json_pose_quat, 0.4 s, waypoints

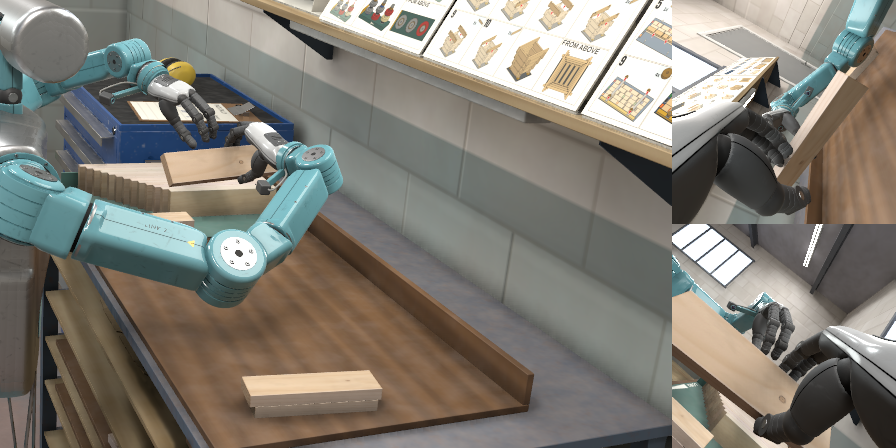R 522 57 213, -19 76 -62, -15 60 79, 51, tips 15 13 124, 21 79 125, 4 80 125. L 470 132 238, 45 -34 -83, -22 85 -47, 40, tips 15 -19 124, 21 -74 125, 4 -75 126. Base. Camera -123 -1660 696, 42 85 -31, 90 -42 10
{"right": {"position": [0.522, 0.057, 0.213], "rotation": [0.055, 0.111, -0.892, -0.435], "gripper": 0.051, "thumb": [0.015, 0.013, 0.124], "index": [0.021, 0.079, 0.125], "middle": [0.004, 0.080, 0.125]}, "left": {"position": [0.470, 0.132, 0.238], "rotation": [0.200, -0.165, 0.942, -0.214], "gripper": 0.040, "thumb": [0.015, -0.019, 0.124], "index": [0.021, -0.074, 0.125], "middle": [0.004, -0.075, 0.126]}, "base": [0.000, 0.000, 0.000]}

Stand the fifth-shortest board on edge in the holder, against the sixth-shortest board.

{"right": {"position": [0.522, 0.057, 0.214], "rotation": [0.056, 0.110, -0.892, -0.435], "gripper": 0.037, "thumb": [0.019, 0.053, 0.112], "index": [0.020, 0.053, 0.119], "middle": [0.005, 0.064, 0.121]}, "left": {"position": [0.464, 0.088, 0.260], "rotation": [0.203, -0.173, 0.918, -0.294], "thumb": [0.015, -0.019, 0.125], "index": [0.021, -0.074, 0.126], "middle": [0.004, -0.074, 0.125]}, "base": [-0.001, 0.000, 0.000]}
